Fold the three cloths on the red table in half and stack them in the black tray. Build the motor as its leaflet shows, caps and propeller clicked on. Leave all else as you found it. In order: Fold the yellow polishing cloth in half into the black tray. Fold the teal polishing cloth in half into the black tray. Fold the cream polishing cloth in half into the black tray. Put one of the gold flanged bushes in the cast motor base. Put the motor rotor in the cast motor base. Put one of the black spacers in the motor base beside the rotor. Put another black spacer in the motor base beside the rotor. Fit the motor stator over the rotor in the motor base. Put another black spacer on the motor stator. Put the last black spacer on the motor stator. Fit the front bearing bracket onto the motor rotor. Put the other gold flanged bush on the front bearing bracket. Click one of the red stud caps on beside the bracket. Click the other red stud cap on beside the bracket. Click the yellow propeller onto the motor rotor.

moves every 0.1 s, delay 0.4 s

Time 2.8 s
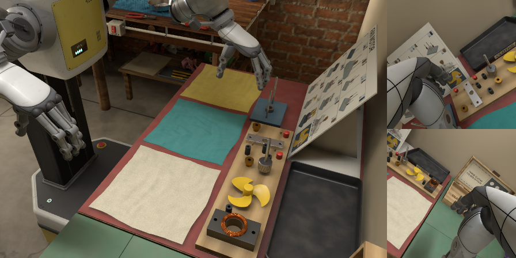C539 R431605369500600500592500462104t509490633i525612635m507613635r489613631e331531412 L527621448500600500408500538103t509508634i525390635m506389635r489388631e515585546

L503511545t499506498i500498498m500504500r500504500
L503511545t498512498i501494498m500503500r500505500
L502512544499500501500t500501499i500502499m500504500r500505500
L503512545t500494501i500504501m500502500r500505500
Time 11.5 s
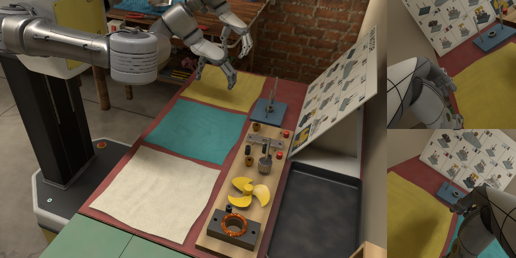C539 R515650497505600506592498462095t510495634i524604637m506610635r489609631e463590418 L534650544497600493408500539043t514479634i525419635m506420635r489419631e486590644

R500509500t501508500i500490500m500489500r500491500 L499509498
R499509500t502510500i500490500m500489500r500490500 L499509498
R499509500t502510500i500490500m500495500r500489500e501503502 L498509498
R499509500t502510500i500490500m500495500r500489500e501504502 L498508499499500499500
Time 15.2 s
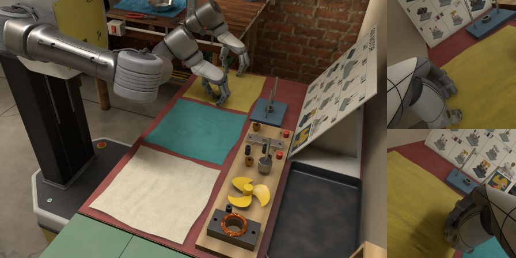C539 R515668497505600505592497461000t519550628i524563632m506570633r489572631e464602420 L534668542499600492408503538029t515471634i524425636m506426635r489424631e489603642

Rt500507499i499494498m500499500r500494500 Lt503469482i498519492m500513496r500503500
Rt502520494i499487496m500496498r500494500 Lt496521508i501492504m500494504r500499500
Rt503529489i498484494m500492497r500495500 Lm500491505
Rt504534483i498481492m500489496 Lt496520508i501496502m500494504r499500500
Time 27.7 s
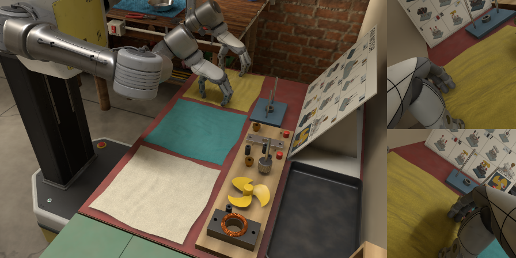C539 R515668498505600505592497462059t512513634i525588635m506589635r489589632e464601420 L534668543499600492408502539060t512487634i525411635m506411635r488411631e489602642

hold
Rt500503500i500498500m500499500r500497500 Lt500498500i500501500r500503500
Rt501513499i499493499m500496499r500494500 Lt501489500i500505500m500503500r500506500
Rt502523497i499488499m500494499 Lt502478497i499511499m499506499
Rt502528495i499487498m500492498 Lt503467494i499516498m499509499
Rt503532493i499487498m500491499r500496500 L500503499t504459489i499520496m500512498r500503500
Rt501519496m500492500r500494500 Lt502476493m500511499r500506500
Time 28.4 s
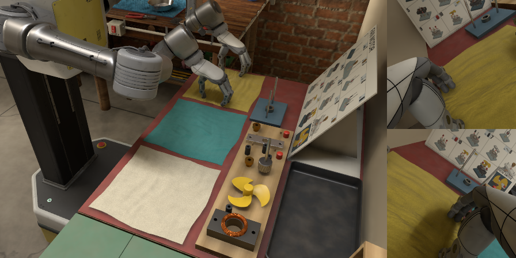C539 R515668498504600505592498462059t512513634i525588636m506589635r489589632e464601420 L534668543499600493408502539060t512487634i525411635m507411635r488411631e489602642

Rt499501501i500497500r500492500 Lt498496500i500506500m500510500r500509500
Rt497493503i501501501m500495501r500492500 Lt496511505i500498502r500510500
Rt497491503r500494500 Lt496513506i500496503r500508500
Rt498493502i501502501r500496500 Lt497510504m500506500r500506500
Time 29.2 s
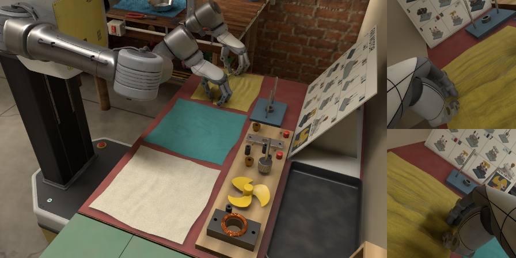C539 R515668497506600504592497462022t517537631i524571634m507579635r489573632e464602421 L534668542500600492408503539014t517458630i524432634m507423635r488428631e489603642

Rt497483501 Lt497517501i500492500m500493500
Rt497483502i500503500m500504501 Lt497517501m500493500
Rt497482501 Lt497516501
Rt497483501m500505501 Lt497516501m500496501
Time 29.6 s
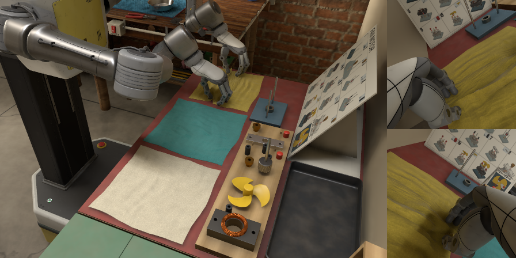C539 R515668497506600504592497461028t516533633i525576635m507579635r489576632e464601421 L534668542500600492408503539026t516467633i525425635m507423635r488426632e489603642

Rt497482501 Lt497515501
Rt497483501 Lt498515501m500499501
Rt499496501i500499500m500501500r500497500 Lt499504501i500502500m500502500r500502500
Rt500509499i500493499m500496499r500493500 Lt500496500i500503500r500505500
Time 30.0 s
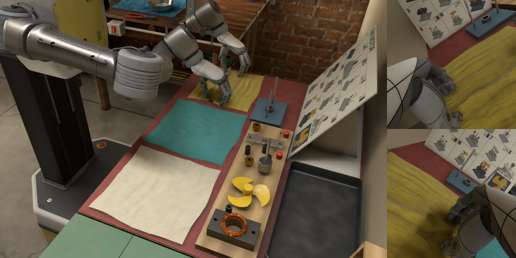C539 R515668498505600505592497461040t515526633i525583636m506581635r489583632e464601421 L534668542500600492408503539043t514476633i525418635m507417635r488417632e489603642

Rt502521496i499487498m500493499 Lt501481496i499511498m500505498
Rt503530492i499484496m500490498 Lt503467491i499518496m500510498r500504500
Rt503534489i499483496m500489498r500497500 Lt505455482i498524492m499514496r500503500
R499502499t500516495i499490498m500490499r500495500 Lt503470488i499517495m499513497r500505500
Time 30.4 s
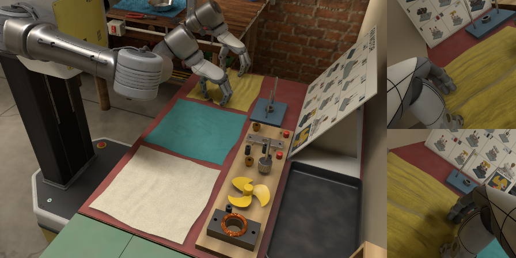C539 R515668498505600505592497461046t514521634i525583636m506583635r489583632e464601421 L534668542499600492408503539048t514480634i525418635m507416635r488417632e489603642

Rt498499502i500498501r500494500 Lt499493498i499507499m500510499r500507500
Rt497491505i500501501m500494500r500494500 Lt497504504i500503501m500503501r500508500
Rt497489505i501502501r500495500 Lt497509505i500501501m500500502r500510499
Rt497490504i501503501m500498501 Lt497509505i500500501m500499502r500507499
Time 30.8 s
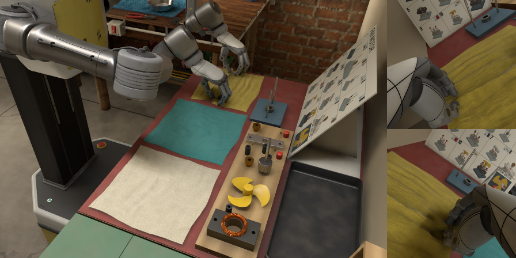C539 R515668498505600505592497462007t519548627i524565632m506577634r489576632e464602421 L534668542500600492408503539005t519450626i524437631m507423633r488422632e489603642

Rt497489503i501505501m500502501r500502500 Lt496514505i500495502m500496502r500501500
Rt497485503i500509502m500505502r500506500 Lt496520505i501489502m500493502r500493500
Rt497485502i500509501m500507501r500508499 Lt496522505i501487502m500491502r500491500
Rt497485502m500507502 Lt496524504m501491502
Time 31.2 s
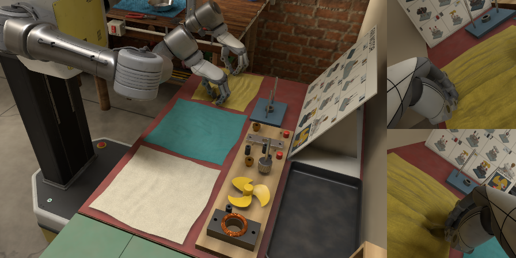C539 R515668498505600505592497462006t518545630i524565633m507571634r489569632e464602421 L534668542500600492408503539000t519449628i524437633m506432633r488428632e489603642

Rt497485502m500507501 Lt496524504m501493502
Rt497485502m500506501r500501500 Lt496521502
Rt497485502 Lt497520502m500496501
Rt499493502i500498501m500500501r500498500 Lt497517502i500502500m500499501r500502500
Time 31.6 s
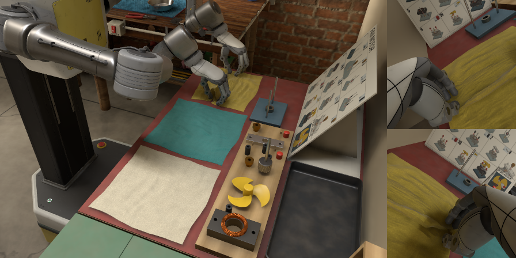C539 R515668498505600505592497462019t516536632i525572635m507571634r489573632e464602421 L534668542500600492408503539011t518457630i524430635m506429634r488428631e489603642

Rt500505500i500497500m500498500r500496500 Lt499501501i500504499m499501500r500503500
Rt501519495i499489498m500494499 Lt501485498i499510498m499505499r500506500
Rt503531489i499483495m500489497r500496500 Lt503472492i499515496m499509497
Rt503533486i499483494m499488496 Lt505460483i498521493m500513496
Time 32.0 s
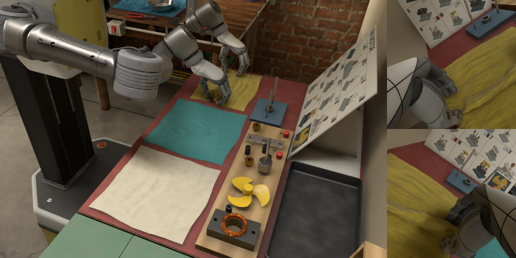C539 R515668497505600505592497461031t515530633i525576635m507578635r489577631e464601420 L534668542500600492408503539034t515473633i525423636m507423635r488423631e489603642

Rt500516494i499490497m499490498r500496500 Lt503467484i498517493m500512496r500504500
Rt499505499i499495499m500494500r500496500 Lt500489495i499508497m500508498r500504500
Rt498498502i500498500m500497501r500496500 Lt495525508i501489503m500493503r500497500
Rt498495502i500499500r500496500 Lr500496500
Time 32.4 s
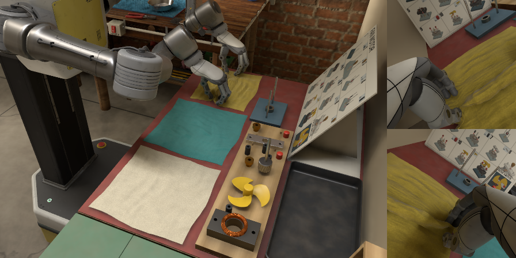C539 R515668498505600505592497462009t518545630i524566633m507574634r489573631e464602421 L534668543499600492408502539017t516463632i524433634m506426634r488428631e489603642

Rt498495502 Lt496520507i501493503m500494504r500498500
Rt498494502i500501500m500497500r500499500 Lt498511503i501497501m500495503
Rt498490503i500504502m500499501r500503500 Lt498510503r500502500
Rt498487503i501506502m500500501r500505500 Lt498511502m501495502
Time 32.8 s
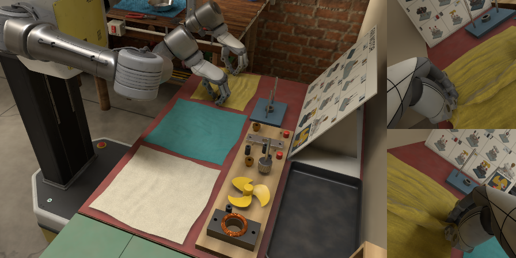C539 R515668497505600505592497462003t519549629i524565634m507571634r489568631e464602421 L534668542500600492408503539000t519449627i524437633m506435632r488430631e489603642

Rt498489502 Lt498512502i500501500
Rt498489502 Lt498513502i500501500m501494502
Rt498489502m500500501 Lt498513502m500494502
Rt498489502 Lt498513502m500494503
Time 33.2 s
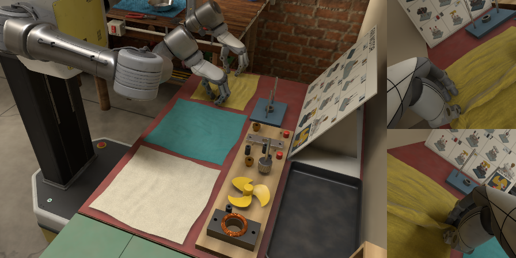C539 R515668497506600505592497462011t517542632i524566634m507571634r489567631e464602421 L534668542500600492408503539017t516463633i525429635m506432634r488428631e489603642

Rt498489502 L498503500t498512502
Rt498489502
Rt498489502 L498503500500500500500m500494502
Rt498488502m500500501 Lt498512502i500498500m500492502r500498500
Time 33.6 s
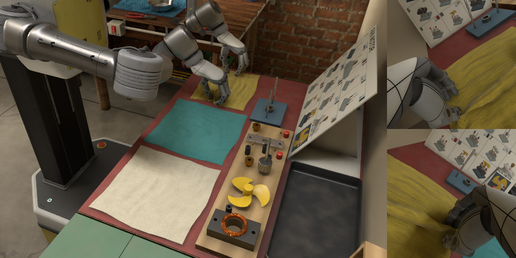C539 R515668497505600505592497461019t516536633i525570635m507571635r489571631e464601421 L534668542500600492408503539021t516467633i525430635m507430635r488429631e489603642

L497503501t498513502i500497500m500491502r500497500
Rt498488502 L496503501i500498500r500498500
Rt498488502 L496503501t497516501i500496500m500489502r500496500
L495503501t498513501i499500500m501494501r501500500
Rt498488502 L495503502t497517500i500497500m501491501r500497500
Rm500501500 L494503502t498514500i500499500m501495500r500500499
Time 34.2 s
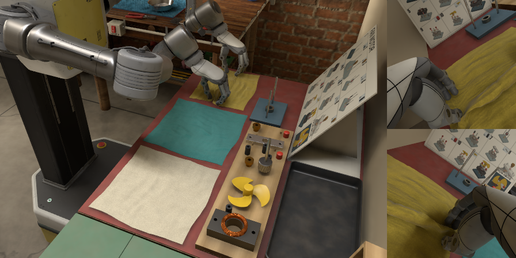C539 R515668497505600505592497461022t516532634i525570635m507570635r489571631e464601420 L534668542500600492408503539026t515470634i525428635m506428636r488427631e489602642

Rt498488502m500502500 L494503502t497518500i500496500m500492500r500496500
L495503501i500498500m500495500r500498500
Rt498487502 L495503501t497518500i500495500m500493500r500495500
L494503502t497517500i500497500m500496500r500497500
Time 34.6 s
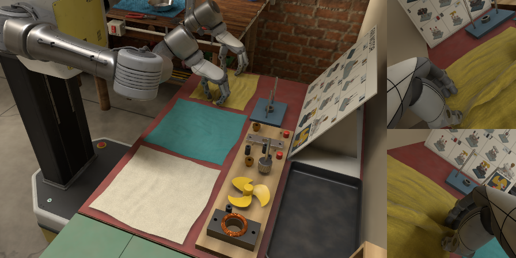C539 R515668497505600505592497461022t515532634i525570635m507570636r489571631e464601420 L533667543500600492408503538033t515473635i525426635m507422636r489425631e488602642

L494503502t497520499i500494500m499494499r500494500
L494503502i500497500m499497499r500497500
Rt498486502 L495503502t497521498i500494500m499496499r500494500
L495503502t497521498i500493500m500498500r500493500
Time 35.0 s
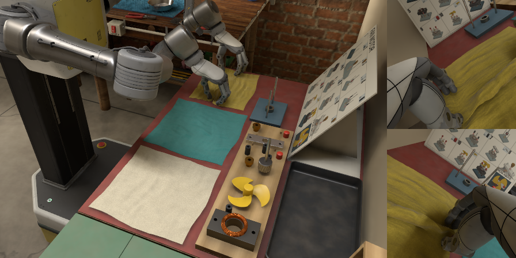C539 R516668497505600505592497461023t515532634i525570635m507571635r489571631e464601420 L532667543500600492408503539043t514478634i525422635m507415636r489422631e488602643

L494502502t497520498i500493500r500493500
L494502502t498505501i500504500m500501501r500497500
L496502502t501480501i499515499m500506500r500503500
Rm499500500 Lt503457494i498526495m500512498r500508500
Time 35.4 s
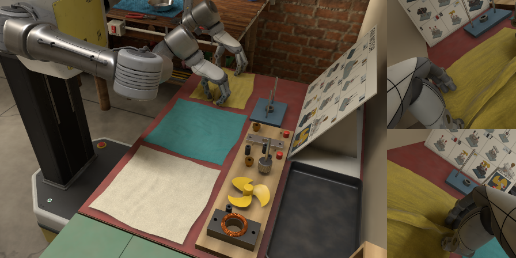C539 R516668497505600505592497461023t515532634i525570635m507571635r489571631e464601420 L531668544500600492408503539056t513486633i525417635m506411635r489417631e487602643

Rt498486502 Lt506441484i498530491m500516496
Rm500499500 Lt505452484i498523493m500516497r500507500
Lt501480492i499514497m500516498r500507500
Rt498487501 Lt497499501i499509500r500509500
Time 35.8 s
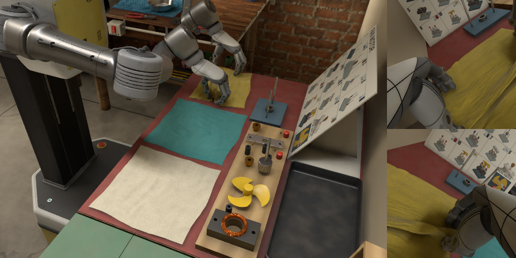C539 R515668497505600505592497461024t515531634i525570635m507571635r489571631e464601420 L529667544499600492408502539065t511495634i525417635m506411635r489411631e486601644

Lt497505503i500507500m500507500r500511500
Lt497508504i500505500m500503501r500511500
Lt497511504i501501501m500501502r500511500
Rt498488501 Lt497510504r500510500
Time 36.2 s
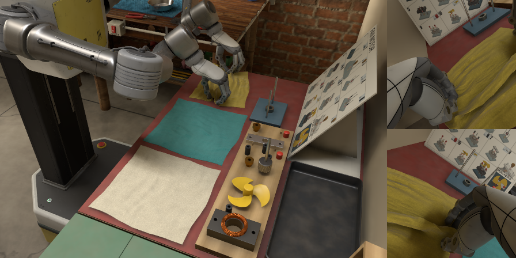C539 R516668497505600505592497461025t515530635i525570635m506571635r489571631e464601420 L529668544499600492408503539000t520448625i523440630m506426632r489419631e486602644

Lt498508503i501499502m500500502r500508500
Lt499505502
Lt499503501r500503500
Lm500501501r500502500
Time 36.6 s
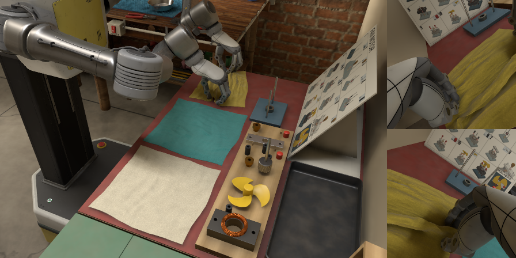C539 R516668497505600505592497461025t515530634i525570635m506571635r489571631e464601420 L529668544500600492408503539002t518457630i524443633m506434633r489434631e486602644

L498500500t499502501r500502500
L498499500
L499496500
Rt498489502 L499493500m500502500r500501500
